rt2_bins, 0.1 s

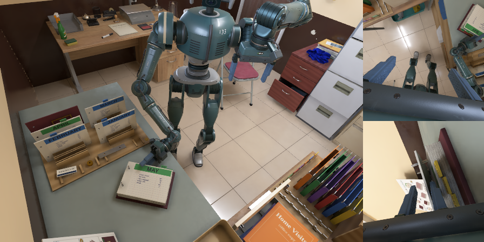R 602 -295 66, 74 -67 -9, 0 12 -99, 28. L 492 86 489, 0 0 -100, 0 -100 0, 110. Base. Camera 1089 -203 889, -68 8 -73, 4 100 8

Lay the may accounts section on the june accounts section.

0 122 138 129 128 128 128 192 128 128 128 128 128 128 0 128 128 128
